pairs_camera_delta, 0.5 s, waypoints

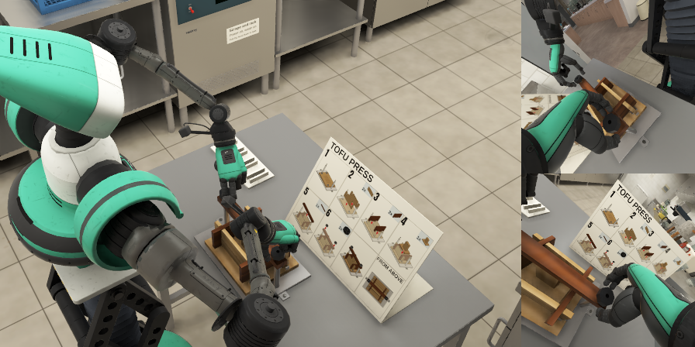R 42 197 1577, -1 71 70, 78 -43 45, 45, tips 15 17 125, 24 76 125, 6 77 125, -10 41 61, -22 40 55. L -96 51 1724, -1 70 71, -28 -68 67, 45, tips 15 -17 124, 24 -77 125, 6 -77 125, -10 -41 61, -22 -40 56. Base. Camera 1409, 1 -71 -70

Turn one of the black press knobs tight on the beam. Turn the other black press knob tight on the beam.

R: position x=+1 y=+0 z=+0 rotation rx=+1.0 ry=-18.2 rz=-17.8 grip=+1 thumb thumb_x=+0 thumb_y=+0 thumb_z=+0 index index_x=+0 index_y=+0 index_z=+0 middle middle_x=+0 middle_y=+0 middle_z=+0 ring ring_x=+0 ring_y=+0 ring_z=+4 little little_x=+0 little_y=-1 little_z=+4 | L: position x=+0 y=+1 z=+0 rotation rx=-0.1 ry=-17.9 rz=-18.3 grip=+1 thumb thumb_x=+0 thumb_y=+0 thumb_z=+0 index index_x=+0 index_y=-1 index_z=+0 middle middle_x=+0 middle_y=-1 middle_z=+0 ring ring_x=+0 ring_y=+1 ring_z=+4 little little_x=+1 little_y=+1 little_z=+3 | base forward=+0 left=+0 turn_left=+0.0
